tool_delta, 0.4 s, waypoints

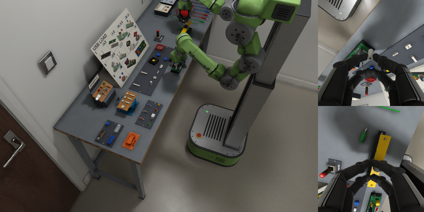R 166 1012 1455, 0 100 0, 99 0 -15, 0, tips 18 -7 146, 18 6 146, -18 6 146, -18 -8 146. L 92 1045 1066, -13 93 35, -94 0 -34, 7, tips 18 10 147, 18 -13 147, -18 -6 146, -18 6 146. Base. Camera 1997, 0 81 58, 100 1 0

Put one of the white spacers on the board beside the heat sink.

R500500500t500503499i500497499m500497498r500504498 L470462493516500535493t500492497i500512495m500508496r500492496 B500500500
